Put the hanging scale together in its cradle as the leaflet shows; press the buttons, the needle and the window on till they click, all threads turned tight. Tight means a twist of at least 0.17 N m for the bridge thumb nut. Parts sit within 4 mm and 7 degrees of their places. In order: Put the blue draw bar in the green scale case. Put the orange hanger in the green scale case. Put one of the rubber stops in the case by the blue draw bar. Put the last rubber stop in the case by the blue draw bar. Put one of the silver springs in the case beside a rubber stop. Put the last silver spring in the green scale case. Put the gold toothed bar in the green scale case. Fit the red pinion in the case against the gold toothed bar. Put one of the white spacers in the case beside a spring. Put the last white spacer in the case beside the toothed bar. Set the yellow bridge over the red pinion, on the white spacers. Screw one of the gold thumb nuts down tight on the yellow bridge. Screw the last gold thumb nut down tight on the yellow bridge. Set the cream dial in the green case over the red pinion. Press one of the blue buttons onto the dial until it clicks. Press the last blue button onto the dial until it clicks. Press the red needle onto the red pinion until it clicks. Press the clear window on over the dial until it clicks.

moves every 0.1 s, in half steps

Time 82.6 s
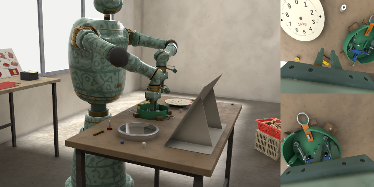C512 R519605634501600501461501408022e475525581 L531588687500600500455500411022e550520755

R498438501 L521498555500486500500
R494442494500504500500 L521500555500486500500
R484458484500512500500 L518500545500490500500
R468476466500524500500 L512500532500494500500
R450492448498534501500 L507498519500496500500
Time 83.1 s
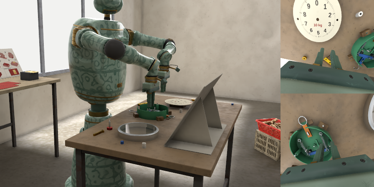C512 R514594629501600501450501413022e471516575 L536588699500600499464499407022e547519769

R436500431498546501500 L502498508
R424500420500556500500 L501498502502498499500
R417500412500560500500
R415500411501560502500
R415500411501562502500
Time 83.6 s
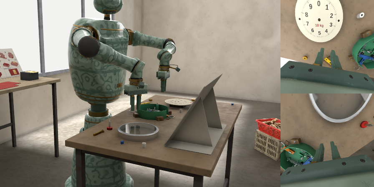C512 R494594607501600501413501450022e445513562 L536588699501600500465500406022e547518770

R416500410498562501500
R415500409498562501500 L498500501
R415500411499562503500
R415500411499562503500
R416500410498560501500
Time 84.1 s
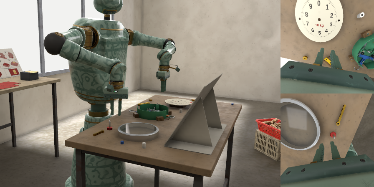C512 R471594582500600500400500505022e411511559 L536588699501600500465500406022e547518770

R420502413500558500500
R423506418500556500500
R435518429498548501500
R448530445498538501500
R468540466499524503500
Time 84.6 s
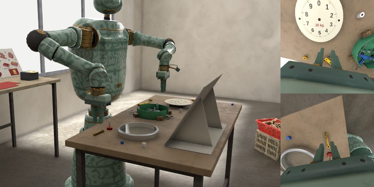C512 R455598564501600500411500545022e391508566 L536588699501600500465500406022e547518770

R482542481500512500500
R493534492500504500500
R499522498
R501510502
hold
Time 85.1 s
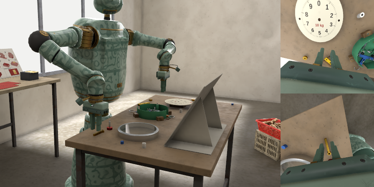C512 R453606562500600500413500550022e393509565 L536588699501600500465500406022e547518770

R500500500
hold
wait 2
R499504494500500500497
R496510486500498500500
R497518488
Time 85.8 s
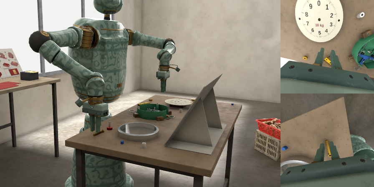C512 R453607560500600500413500549019e393509564 L536588699501600500465500406022e547518770

R497524495
R499520498
R500512500
R498506501
R498502501
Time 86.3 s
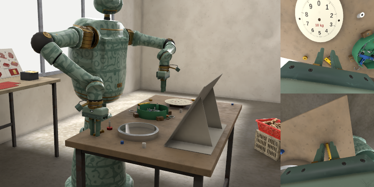C512 R452611560500600500413500549019e396510563 L536588699501600500465500406022e547518770

hold
hold
hold
R500498500500500500481
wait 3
R499492503
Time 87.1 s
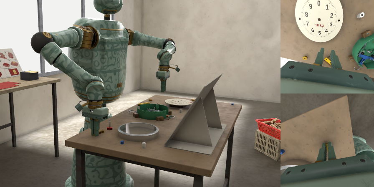C512 R453611560500600500413500549007e396510563 L536588699501600500465500406022e547518770

R499476503
R504456507499496498500
R511436514500492500500
R526432531500482500500
R546440554500468500500
